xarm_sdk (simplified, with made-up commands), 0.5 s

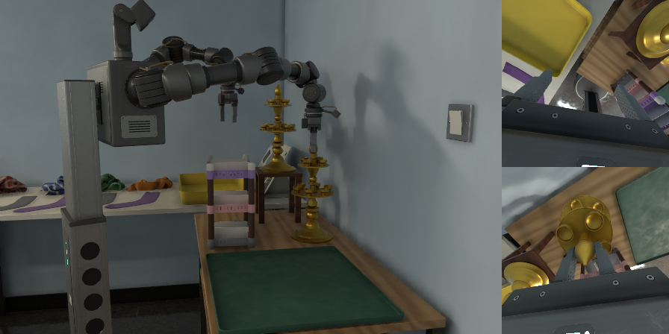R 676 -278 349, 0 0 -100, -57 -82 0, 32. L 586 243 439, 0 0 -100, 0 -100 0, 110. Base. Camera -355 -1553 545, 50 85 -16, 86 -51 0
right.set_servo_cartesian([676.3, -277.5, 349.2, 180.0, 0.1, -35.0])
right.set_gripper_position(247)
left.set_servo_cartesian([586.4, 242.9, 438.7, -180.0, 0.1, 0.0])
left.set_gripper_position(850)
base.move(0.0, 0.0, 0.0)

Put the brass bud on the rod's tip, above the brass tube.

right.set_servo_cartesian([677.0, -276.3, 347.9, 179.9, 0.1, -46.0])
right.set_gripper_position(362)
left.set_servo_cartesian([587.3, 243.3, 438.2, -180.0, 0.1, 0.0])
